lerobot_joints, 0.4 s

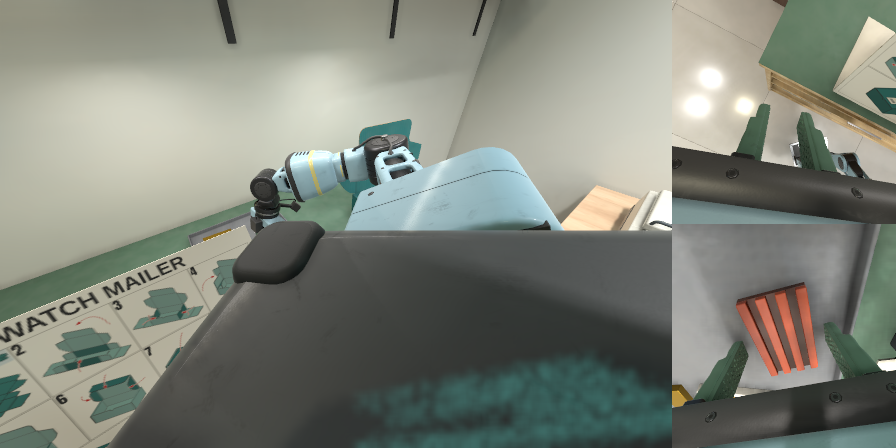R joints 73 80 -73 97 92 -67 -47, 421 -471 903, 10 20 -98, -88 48 1, 81. L joints 115 65 -92 130 80 -75 -135, 433 242 1080, 39 -16 -91, -38 -93 0, 30. Torso joints 485. Base. Head -73 41. Camera 81 -80 1415, 22 -72 -66, -96 -29 0
{"right_j1.pos": 72.6, "right_j2.pos": 79.7, "right_j3.pos": -73.1, "right_j4.pos": 97.4, "right_j5.pos": 92.3, "right_j6.pos": -67.0, "right_j7.pos": -46.6, "right_grip.pos": 74, "left_j1.pos": 114.6, "left_j2.pos": 65.0, "left_j3.pos": -91.8, "left_j4.pos": 130.2, "left_j5.pos": 79.8, "left_j6.pos": -74.6, "left_j7.pos": -135.1, "left_grip.pos": 27, "t1.pos": 484.6, "forward.pos": 0.0, "left.pos": 0.0, "turn_left.pos": 0.0, "pan.pos": -72.9, "tilt.pos": 41.3}

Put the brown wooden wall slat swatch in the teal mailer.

{"right_j1.pos": 72.3, "right_j2.pos": 79.5, "right_j3.pos": -73.2, "right_j4.pos": 96.9, "right_j5.pos": 92.2, "right_j6.pos": -66.6, "right_j7.pos": -47.4, "right_grip.pos": 43, "left_j1.pos": 114.5, "left_j2.pos": 65.0, "left_j3.pos": -91.9, "left_j4.pos": 130.1, "left_j5.pos": 79.8, "left_j6.pos": -74.6, "left_j7.pos": -135.1, "left_grip.pos": 27, "t1.pos": 484.7, "forward.pos": 0.0, "left.pos": 0.0, "turn_left.pos": 0.0, "pan.pos": -72.9, "tilt.pos": 41.3}
